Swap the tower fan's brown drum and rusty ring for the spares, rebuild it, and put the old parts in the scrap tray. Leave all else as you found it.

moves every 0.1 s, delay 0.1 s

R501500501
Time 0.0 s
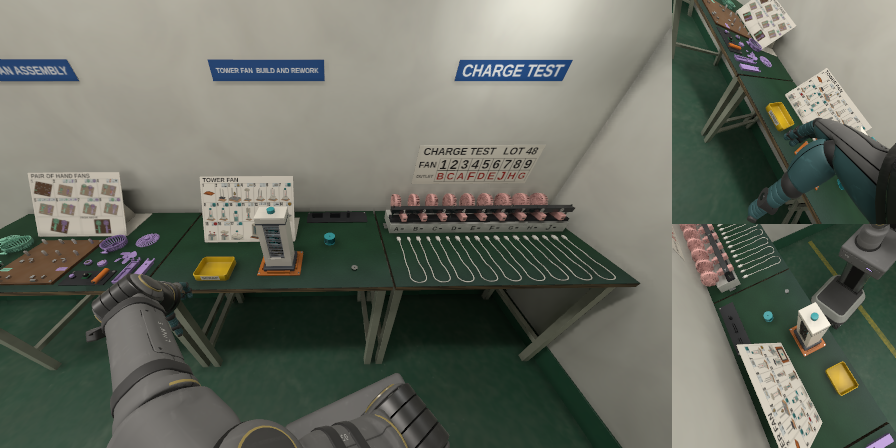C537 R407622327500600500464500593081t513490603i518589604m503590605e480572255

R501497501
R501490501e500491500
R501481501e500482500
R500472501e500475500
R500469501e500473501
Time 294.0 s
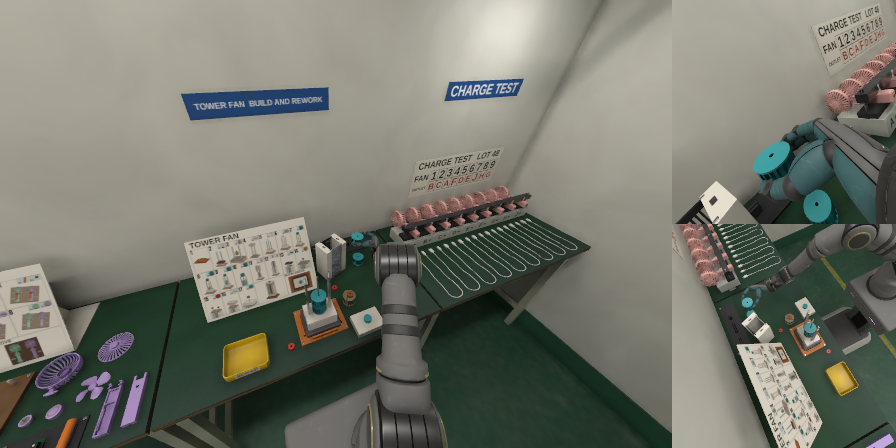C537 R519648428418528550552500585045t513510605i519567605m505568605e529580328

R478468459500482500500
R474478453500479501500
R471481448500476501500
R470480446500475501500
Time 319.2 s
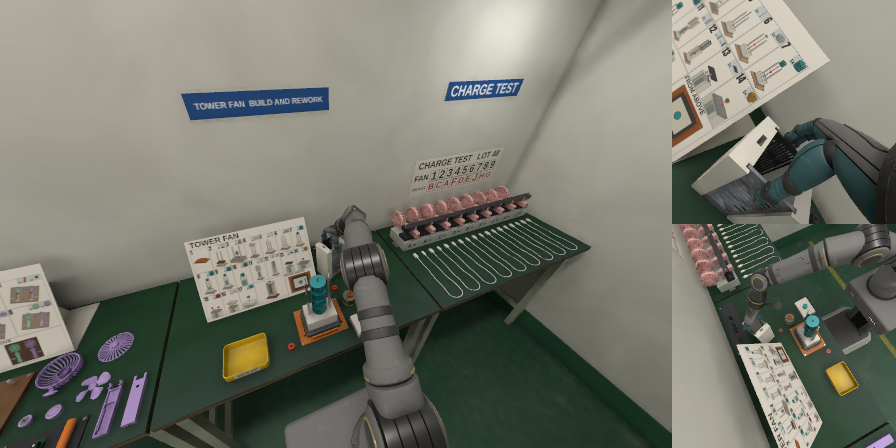C537 R492655423499600500433500575058t513502606i520573606m505573605e512586330

hold
hold
Ri499478497
hold
hold
hold
hold
hold
Rt502539494
hold
Rm499477495
hold
Rt502540494
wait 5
R500498500
R500490500
R500481500
R501469500m500478494
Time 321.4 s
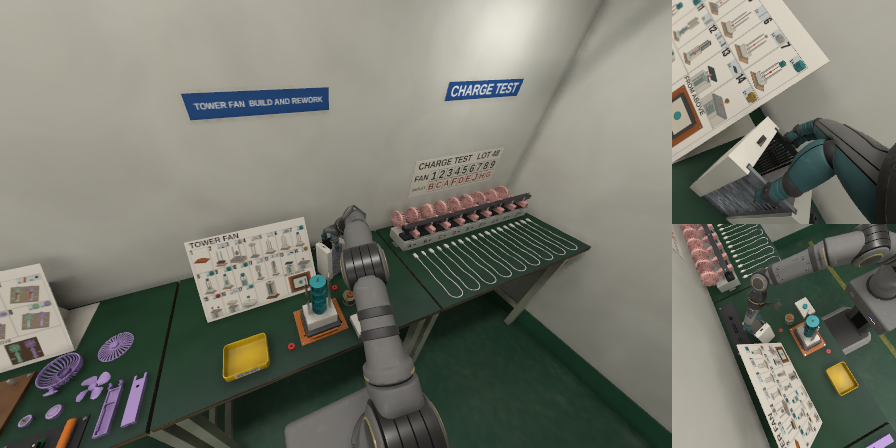C537 R492653423499600500433500575058t513502606i520572606m505572605e512585330

R501461499
R500450500
R500442500
R500437500
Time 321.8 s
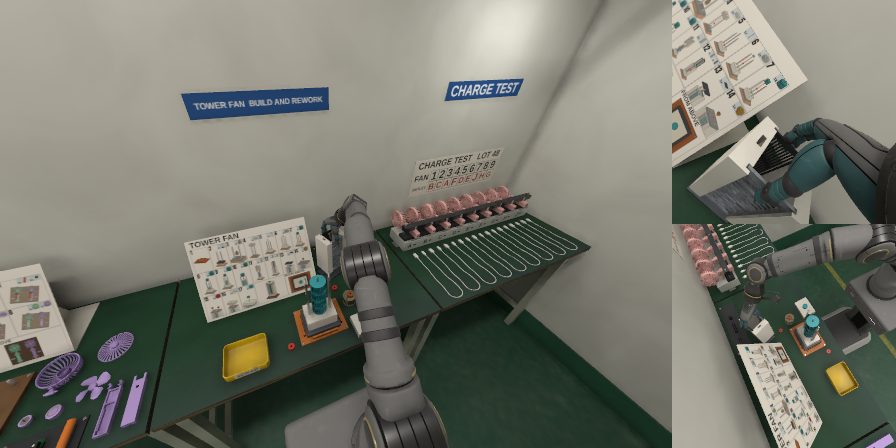C537 R492639423500600500433500575058t513502606i520572606m506572605e512581328

R500436498
R499440491500501500500
R498447482500503500500
R495455467500506500500
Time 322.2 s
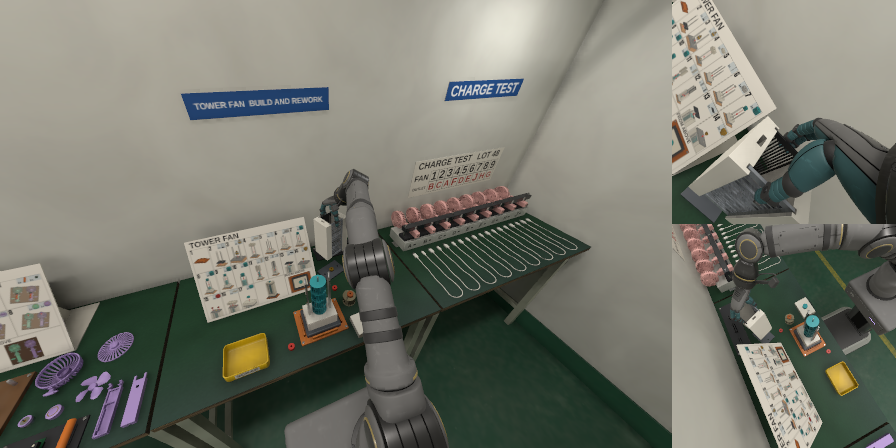C537 R492618421500600500434500575058t513502606i520572606m506572605e513577325

R493462455500508500500t503540494
R492466446500509500500
R492468443500510500500
R492468443499510500500
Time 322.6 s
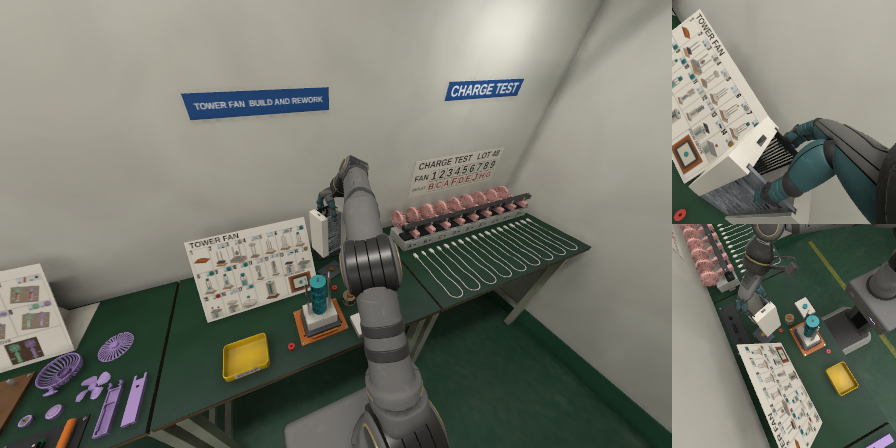C537 R490606409500600500440499580058t513502606i520572606m506572605e511564311

R492468444499510499500
R492469444499509499500
R492471443499509500500
R492479442500510500500
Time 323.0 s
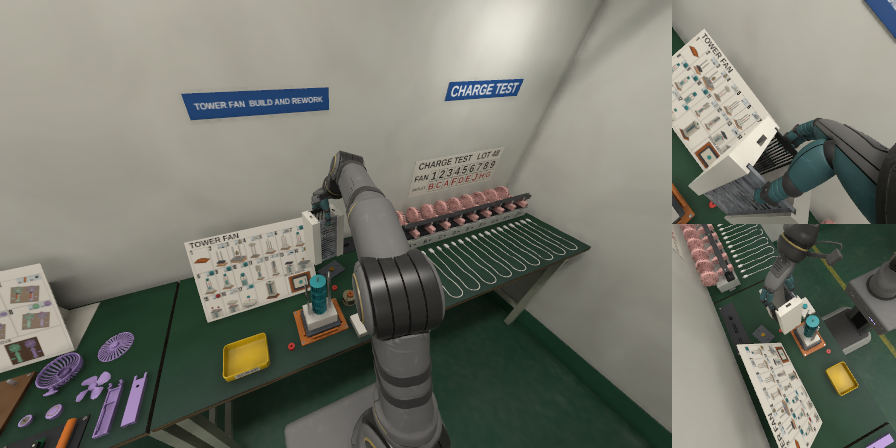C537 R487594387500600500451500587058t513502606i520572606m506572605e518552286

R492487443500510500500
R492495451500509499500
R494499464499507499500
R496501479
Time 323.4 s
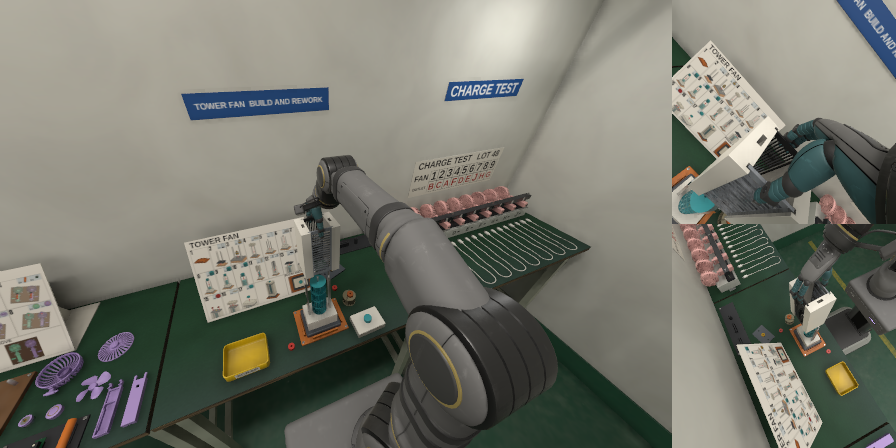C537 R484590368500600501462499592058t513502606i520572606m506572605e530551273

R498500490499502500500
hold
hold
hold
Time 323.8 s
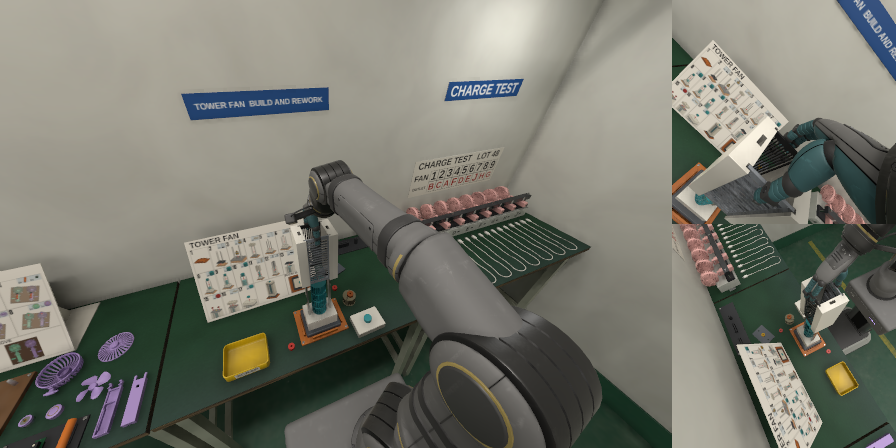C537 R483591364500600500464500593058t513502606i520572606m506572605e531551271

R500500501
hold
hold
hold
hold
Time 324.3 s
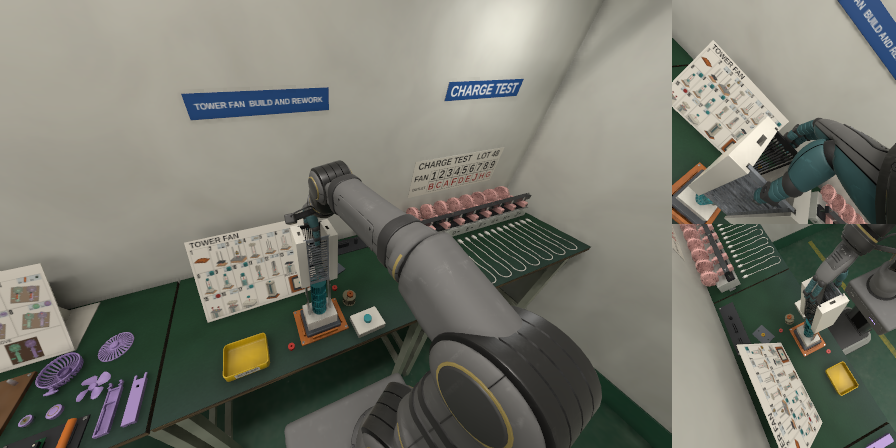C537 R483591364500600500464500593058t513502606i520572606m506572605e531551271

Rt502539495
hold
hold
hold
hold
Rm499478495
hold
hold
hold
hold
hold
hold
hold
hold
hold
Rt501539495
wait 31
R501501502501499500500
R502503503503499500500
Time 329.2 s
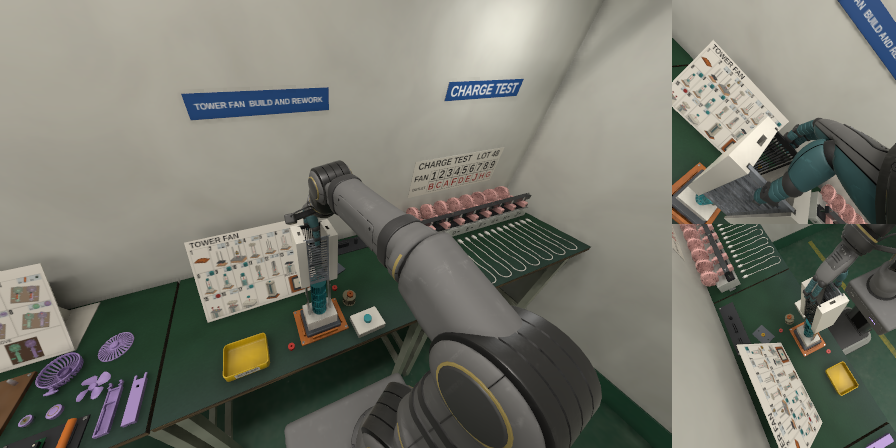C537 R483591364500600500464500593058t513502606i520572606m506572606e531551271

R502507503
R501510502
R500513501
R500513501
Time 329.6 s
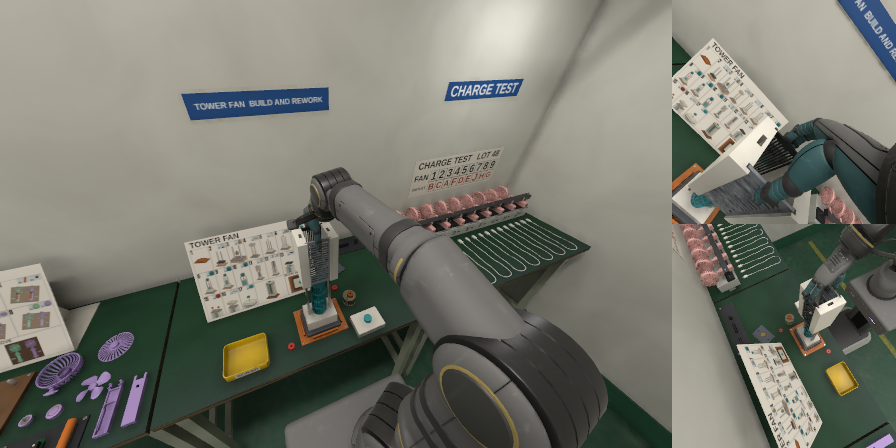C537 R483594365500600503463497593058t513502606i520572606m506572606e532551271

R501512501
R501510501
R501508501
Rt501538495
